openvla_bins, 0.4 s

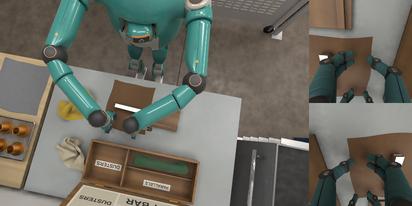R -228 102 919, 0 17 99, 21 -96 16, 29, tips 0 -24 145, 12 22 147, -12 22 146. L -94 131 915, 0 18 98, -22 96 -18, 29, tips 0 23 145, 12 -23 147, -12 -22 147. Base. Camera 1804, 0 -17 -99

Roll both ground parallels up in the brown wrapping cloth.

128 129 136 128 128 129 59 128 128 128 128 128 128 128 128 128 128 128 136 128 128 128 59 128 128 128 128 128 128 128 128 128 128 128 128
